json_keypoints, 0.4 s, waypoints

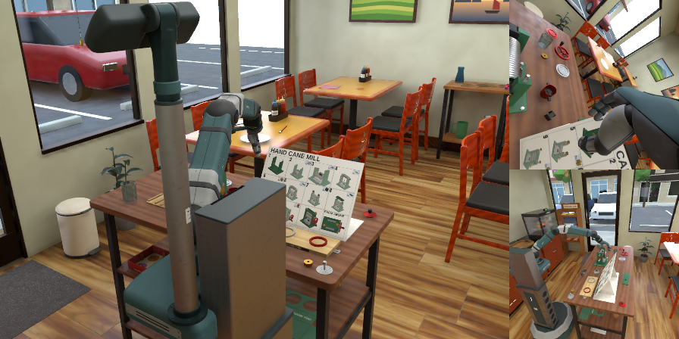R 328 -677 271, -16 -13 -98, 60 -80 1, 42, tips 15 18 124, 24 75 126, 6 75 125. Base. Camera -671 770 878, 54 -76 -36, -82 -57 -2
{"arm": {"points": [347.1, -662.0, 388.8, 309.0, -652.6, 271.3, 346.1, -702.2, 271.6], "thumb": [14.6, 18.5, 124.1], "index": [23.7, 75.4, 125.5], "middle": [6.5, 75.4, 125.4]}, "base": [0.0, 0.0, 0.000]}

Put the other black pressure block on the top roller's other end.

{"arm": {"points": [348.9, -661.8, 387.9, 310.6, -652.8, 270.4, 347.6, -702.0, 270.7], "thumb": [14.7, 18.2, 124.1], "index": [23.6, 75.5, 125.5], "middle": [6.4, 75.1, 125.4]}, "base": [43.6, 0.0, 0.002]}
